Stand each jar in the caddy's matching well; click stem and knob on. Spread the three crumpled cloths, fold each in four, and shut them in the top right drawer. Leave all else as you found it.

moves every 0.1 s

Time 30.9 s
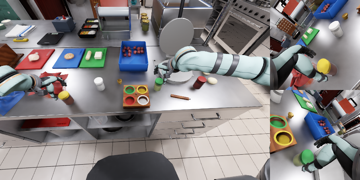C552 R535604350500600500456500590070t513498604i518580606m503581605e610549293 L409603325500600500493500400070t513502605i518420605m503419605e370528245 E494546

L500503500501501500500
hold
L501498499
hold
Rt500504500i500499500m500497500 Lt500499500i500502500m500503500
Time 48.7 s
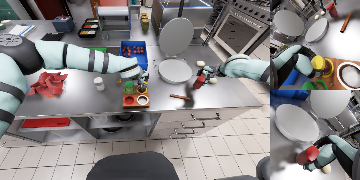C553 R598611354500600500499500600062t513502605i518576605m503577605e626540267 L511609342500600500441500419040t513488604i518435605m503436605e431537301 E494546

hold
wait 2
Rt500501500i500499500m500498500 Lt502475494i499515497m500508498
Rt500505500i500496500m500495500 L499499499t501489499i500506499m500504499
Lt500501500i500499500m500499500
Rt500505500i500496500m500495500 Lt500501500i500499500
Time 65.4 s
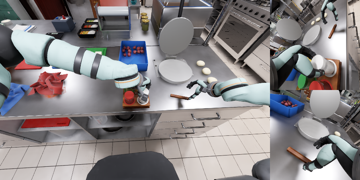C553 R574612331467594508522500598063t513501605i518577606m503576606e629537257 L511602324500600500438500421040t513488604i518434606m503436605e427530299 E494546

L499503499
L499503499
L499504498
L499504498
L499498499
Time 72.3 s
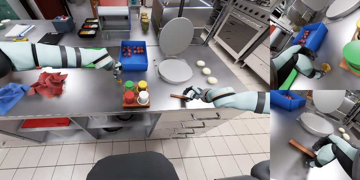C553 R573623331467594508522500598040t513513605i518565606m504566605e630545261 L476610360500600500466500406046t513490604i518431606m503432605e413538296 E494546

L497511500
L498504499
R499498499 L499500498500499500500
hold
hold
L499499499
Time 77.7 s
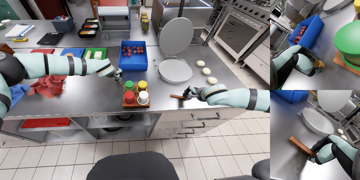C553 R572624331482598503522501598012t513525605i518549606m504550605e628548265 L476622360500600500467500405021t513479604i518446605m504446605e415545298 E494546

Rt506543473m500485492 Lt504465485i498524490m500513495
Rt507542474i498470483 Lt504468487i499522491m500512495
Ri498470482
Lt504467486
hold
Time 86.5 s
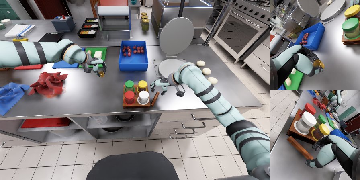C553 R533619336500600500411500546039t512514604i518564605m503565605e600600276 L454602356500600500443500418020t513479604i518447606m503446605e394534285 E494546

R498503497500500499500t501511498i500493499m500496499
R499504497t500497501i500502501m500500501
R500504498m500499501
R500504499
R500504499m500499500
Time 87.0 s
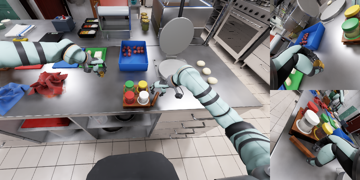C553 R532622335501600500411501546031t513518604i518561605m503562605e600601275 L454602356500600500443500418020t513479604i518447606m503446605e394534285 E494546

R500503499
R500503499
R500502499
R500501499
R500500499
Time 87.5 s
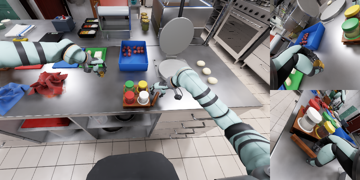C553 R532624335500600500411500546031t513518604i518561605m503562605e599602274 L454602356500600500443500418020t513479604i518447606m503446605e394534285 E494546

R500500499
R500501499
hold
R500498499
hold
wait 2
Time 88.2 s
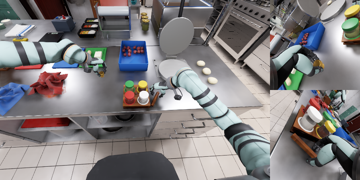C553 R532625335500600500411500546031t513518604i517561605m503562605e599602274 L454602356500600500443500418020t513479604i518447606m503446605e394534285 E494546

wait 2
Rt500501500i500499500m500499500
R500499499t500505500i500495500m500495500
hold
Rt500505500i500495500m500495500
Rt500504500i500495500m500495500
R500498499t500504500i500495500m500495500
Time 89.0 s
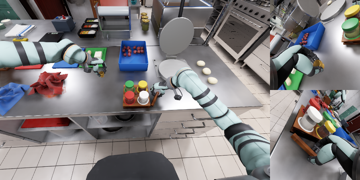C553 R532625335500600500411500546018t513524604i517555606m503554605e599602274 L454602356500600500443500418020t513479604i518447606m503446605e394534285 E494546

Rt500504500i500494500m500495500
Rt500504500i500494500m500495500
Rt500502499i500498499m500499499
Rt500507498i500496498m500499499
Rt501513496i500493497m500497498
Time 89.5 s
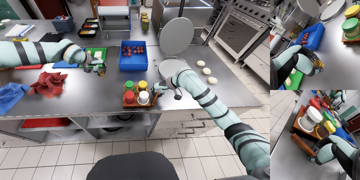C553 R532625335501600500411500546015t513524605i518552605m503552605e599602274 L454602356500600500443500418020t513479604i518447606m503446605e394534285 E494546

Rt501515495i500492497 Lt507457476m501518491
Rm500495498
R500499499t501513496i499491497
hold
Lm504517491
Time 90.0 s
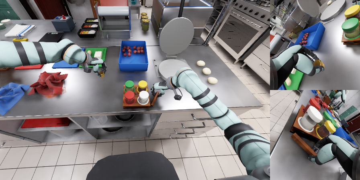C553 R532625335500600500411500546013t513526604i517551605m503552605e599602274 L454602356500600500443500418019t516479604i517446606m500449605e394534285 E494546

R500498499
hold
Lt500457476i500530484m505516491
R500499499
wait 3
Lt498457476
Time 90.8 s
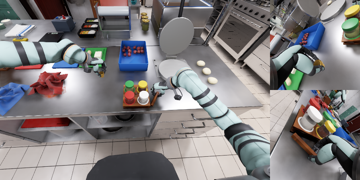C553 R532625335500600500411500546013t513526604i517551605m503552605e599602274 L454602356500600500443500418018t518479604i516446605m499450604e394534285 E494546

hold
hold
R500499499
Lt499458476m505517490
hold
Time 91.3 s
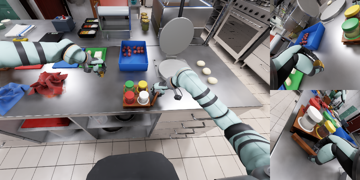C553 R532625335500600500411500546013t513526604i517551605m503552605e599602274 L454602356500600500443500418019t515479604i516447605m499449605e394534285 E494546

hold
Li500529485m503518491
Lt507458478i500527486m502518491
R501498499 Lt512464484i499520490m500514494
R502497499 Lt521473492i499511495m496508498
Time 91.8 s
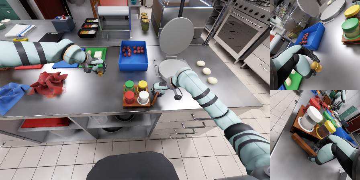C553 R532625335500600500411500546013t513526604i517551605m503552605e599602274 L454602356500600500443500418013t492476600i517455603m508445605e394534285 E494546

R504495499 Lt526477495i499505497m497508497
R505492499 Lt526479496i499504498
R505489500 Lt520480496m499512495
R505487500 Lt511482495
R503485499 Lt503483495m500509496
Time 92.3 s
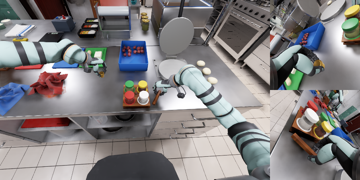C553 R535621335500600500411500546013t513526604i517551605m503552605e602600275 L454602356500600500443500418021t517480604i517446605m504446605e394534285 E494546

R502485499 Lt498483496i499512497m500506498
R501486499 Lt497484496
R501487499 Lt497484496i500511497
R501490499 Li500510497
R501493499
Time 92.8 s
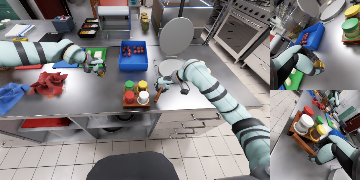C553 R536614335501600500411501546013t513526604i517551605m503552605e604596277 L454602356500600500443500418022t515481605i517447606m504446605e394534285 E494546

Lt499484496
hold
hold
Li500509497
hold
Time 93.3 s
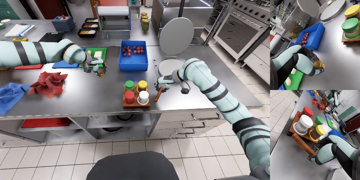C553 R536614335501600500411501546013t513526604i517551605m503552605e604595277 L454602356500600500443500418022t514481605i517447606m504446606e394534285 E494546

hold
L501498498
hold
hold
R500495499501500500500 L500499499
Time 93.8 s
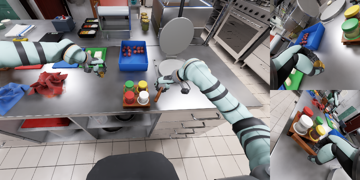C553 R536614335500600500411500546013t513526604i517551605m503552605e604595277 L454602356500600500443500418022t514481605i518447606m504446606e394533285 E494546

R499491499503500499500
R499484499506500497500
R499478498508499496500e500494506
R498473498510499496500 Lt499484496
R497471498511500495500
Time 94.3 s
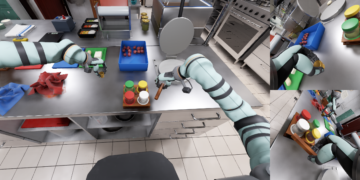C553 R535605336505599512411499545013t513526604i517551605m503552605e605592279 L454602356500600500443500418022t514481605i518447606m504446606e394534285 E494546

R497471497512500494500
R496473497512499495500
R495477497512499495500
R494480497512499494500e494496509
R493484497512499494500e492499508
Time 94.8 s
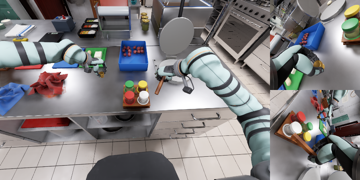C553 R533592335516593534410499544013t513526604i517551605m503552605e605586284 L454602356500600500443500418022t513481605i518447606m504446606e394534285 E494546

R491487497512500495500
R490490497513500495500
R490492497513499494500
R490493496512499494500
R489492496512499495500t500513496
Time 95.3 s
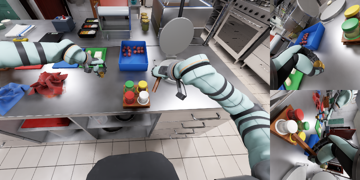C553 R529587335524581553410499543013t513526604i517551605m503552605e601587288 L454602356500600500443500418022t513481605i518447606m504446606e395534285 E494546

R490492497512499495500
R490493496512499494500
R490493496513500494500
R490493497513500495500
R489493497512499495500
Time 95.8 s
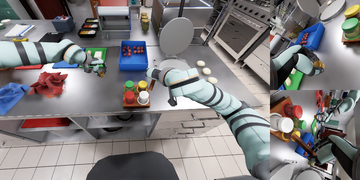C553 R523583335531562572409498541013t512526604i517551605m503552605e595589291 L454602356500600500443500418022t513481605i518447606m504446606e395534285 E494546

R489494497512499494500
R488495497513499494500
R487496496513499494500
R486497496512499495500
R485498496512500495500
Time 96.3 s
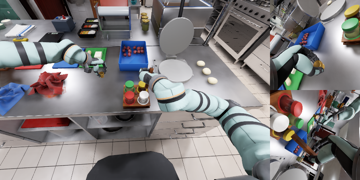C553 R517580334535542584408498540013t512526604i517551605m503552605e588591293 L454602356500600500443500418022t513481605i518447606m504446606e395534285 E494546

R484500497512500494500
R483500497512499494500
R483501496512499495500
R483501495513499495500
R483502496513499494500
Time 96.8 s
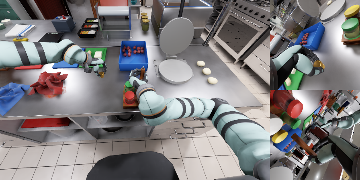C553 R507580333538514591408499539013t512526604i517551605m503552605e580593295 L454602356500600500443500418022t513481605i518447606m504446606e395534285 E494546

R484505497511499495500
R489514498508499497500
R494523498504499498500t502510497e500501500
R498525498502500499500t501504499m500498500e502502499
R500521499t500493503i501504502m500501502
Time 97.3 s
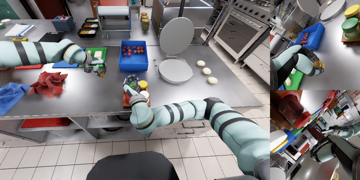C553 R502588332538500593407500538000t513536601i517545603m503547603e578593296 L454602356500600500443500418022t513481605i518447606m504446606e395534285 E494546

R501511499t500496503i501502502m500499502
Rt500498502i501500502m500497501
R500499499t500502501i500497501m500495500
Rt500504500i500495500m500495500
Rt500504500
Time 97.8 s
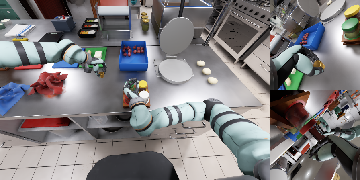C553 R502592332538500593407499538000t513534604i518545606m503543605e578594295 L454602356500600500443500418022t513481605i518447606m504446606e395533285 E494546

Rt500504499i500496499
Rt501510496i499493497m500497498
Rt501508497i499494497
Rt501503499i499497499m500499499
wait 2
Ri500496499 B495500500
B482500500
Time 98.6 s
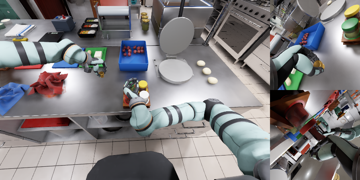C553 R502592332538500593407499538000t512536604i517543606m503542605e578594294 L454602356500600500443500418022t513481605i518447606m504446606e395533284 E494546

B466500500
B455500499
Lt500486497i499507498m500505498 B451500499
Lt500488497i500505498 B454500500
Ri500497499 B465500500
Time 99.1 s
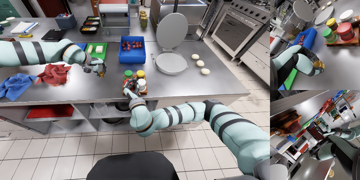C552 R501592332538499593407499538000t512536604i518543606m503542605e577595297 L454601356500600501443501418022t513481605i517447606m504446606e394533287 E494546

B482500500
hold
Rt500503499
hold
hold
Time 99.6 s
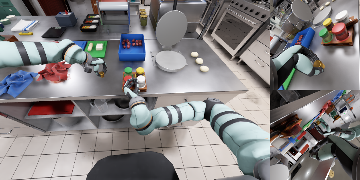C553 R502593332538501593407500538000t512535604i518543606m503542605e578594294 L454603356500600500443500418022t513481605i518446605m504445606e395534283 E494546

hold
hold
hold
hold
hold
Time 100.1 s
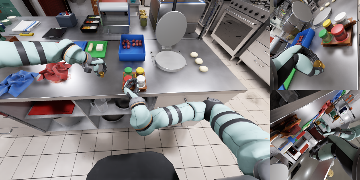C552 R501592332538500593407499538000t512535604i518543606m503542605e578594296 L454602356500600500443501418022t513481605i518446605m504445606e395534285 E494546

Rt501503499
R501499497500499500500t501501499i499499499m500501500
R503502497500497500500t501493500i500507500m500509501
R505505497500493500500t500485501i501515500m500515501
R506508497500490500500t500484501i501517500m500517501
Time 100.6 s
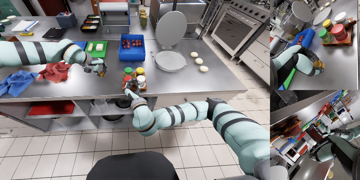C553 R502594331533500595405499533007t513530604i518548605m503549605e581592296 L454602356500600500443501418022t513481605i518446605m504445606e395533285 E494546

R508510497500488500500i499512500m500512500
R509511496500487500500i499506500
R509512496500486500500
R509512496500486500500e523475501
R508512496500486500500e520475500
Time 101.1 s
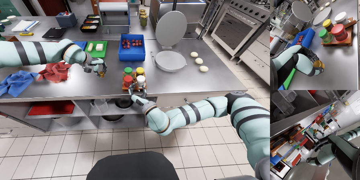C553 R505600330511500599401499511030t512518605i518560606m503561605e595581296 L454602356500600500443500418022t513481605i518446605m504445606e395534285 E494546

R508512496500486500500
R508512496500486500500
R509512497500486500500
R509512498500486500500
R508513498500486500500
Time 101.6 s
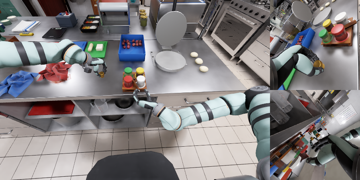C553 R509608328482500598402499482030t512518605i518561606m503561605e604571293 L454602356500600500443500418022t513481605i518446605m504445606e395534285 E494546

R504514502500486500500e504489501
R501516507500486499500
R498515511500488499500
R496512513500491499500
R496508509500494500500
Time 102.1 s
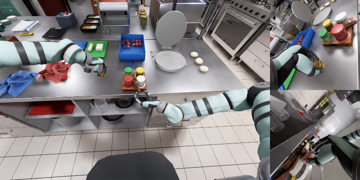C553 R509617333460500592408500460030t512518605i518561606m503561605e604568294 L454602356500600500443500418022t513481605i518446605m504445606e394533285 E494546

R497504505500496500500
hold
hold
hold
R499498500
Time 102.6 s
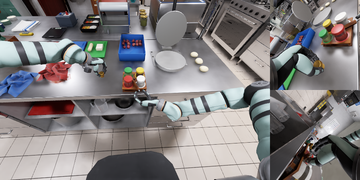C553 R508618334456500590410500456030t512518605i518561606m503561605e603568295 L454602356500600500443500418022t513481605i518446605m504445606e394533285 E494546

R498498502
R497498504
R497499504
R498499504
R498498504
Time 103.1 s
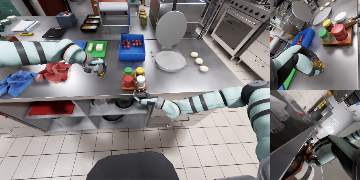C553 R507618336457500590410500457030t512518605i518561606m503561605e602568296 L454602356500600500443500418022t513481605i518446605m504445606e395533285 E494546

R497498503
R497498503
R498498503
R499499503
R499499502
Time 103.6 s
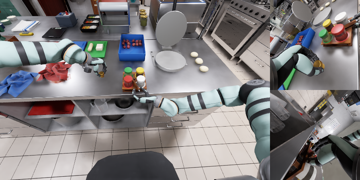C553 R506618339457500590410500457030t512518605i518561606m503561605e600568297 L454602356500600500443500418022t513481605i518446605m504445606e394533285 E494546

R499498501
R499498500
Lt501487497i499506499
hold
hold
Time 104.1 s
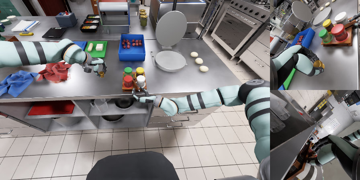C553 R505618339457500590410500457030t512518605i518561606m503561605e600568297 L454602356500600500443500418022t513481605i517446606m504445606e394533285 E494546

Rt500507500i500494500m500495500
hold
Rt500507500i500494500m500495500
Rt500506500i500494500m500495500
Rt500505500i500494500m500495500
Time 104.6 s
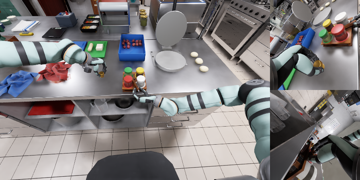C553 R505618339457500590410500457015t512526605i518553606m503554605e600568297 L454602356500600500443500418022t513481605i517446606m504445606e394533285 E494546

Rt500506500i500494500m500495500
Rt500500499i500499499m500494500
Rt501506498i500495498m500499499
Rt501512496i499492497m501498498
Rt501516495i499491497m501498498
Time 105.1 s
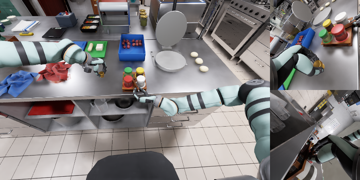C553 R505618339457500590410500457011t512527605i518551605m503552605e600568297 L454602356500600500443500418022t513481605i517446606m504445606e394533285 E494546

hold
Rm500496499
Rt502514496i499490497
Rm500495498
hold
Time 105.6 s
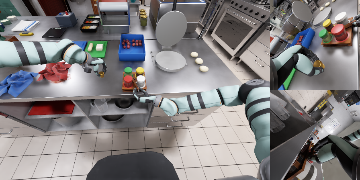C553 R505618339457500590410500457011t512528605i518551606m503552605e600568297 L454602356500600500443500418022t513481605i517446606m504445606e394533285 E494546

Rt502515495
Ri500489496
Rt502516495
hold
hold
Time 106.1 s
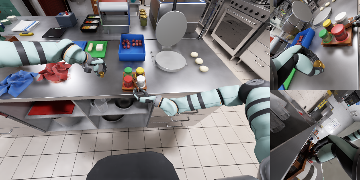C553 R505618339457500590410500457010t512528605i519550606m503552605e600568297 L454602356500600500443500418022t513481605i517446606m504445606e394533285 E494546

Rt502516494m500495498
Rt502517494i498489496
Rm501494498
hold
Rt503517494i499488496m501494497
